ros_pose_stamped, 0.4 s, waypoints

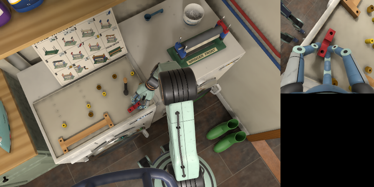R 377 -18 24, -7 57 -82, 99 13 0, 10, tips 0 -26 146, 5 4 145, -5 4 145. Base. Camera 126 104 1125, 25 -15 -96, -51 -86 0
pose: {position: {x: 0.3768, y: -0.0181, z: 0.0245}, orientation: {x: -0.629, y: -0.716, z: -0.202, w: 0.227}}
gripper: {position: 0.0104}
thumb: {thumb_x: 0.0000, thumb_y: -0.0261, thumb_z: 0.1463}
index: {index_x: 0.0054, index_y: 0.0041, index_z: 0.1445}
middle: {middle_x: -0.0052, middle_y: 0.0041, middle_z: 0.1448}
base: {forward: 0.0000, left: 0.0000, turn_left: 0.000}

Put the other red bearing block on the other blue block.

pose: {position: {x: 0.3766, y: -0.0180, z: 0.0370}, orientation: {x: -0.631, y: -0.718, z: -0.196, w: 0.221}}
gripper: {position: 0.0180}
thumb: {thumb_x: 0.0000, thumb_y: 0.0002, thumb_z: 0.1326}
index: {index_x: -0.0210, index_y: -0.0123, index_z: 0.1209}
middle: {middle_x: 0.0226, middle_y: -0.0128, middle_z: 0.1199}
